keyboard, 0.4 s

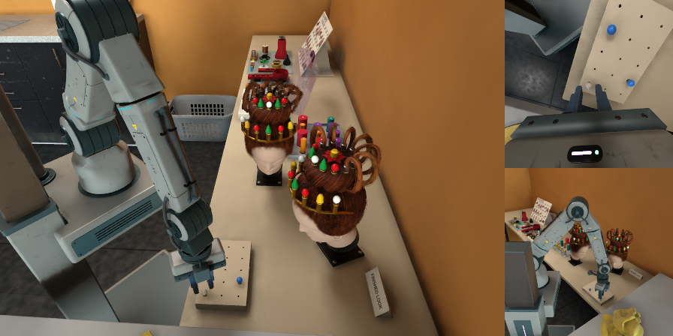R -130 667 425, 0 100 0, 93 0 36, 24. Base. Camera 674, -1 61 79, 100 2 0

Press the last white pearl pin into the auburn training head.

> f20 s1
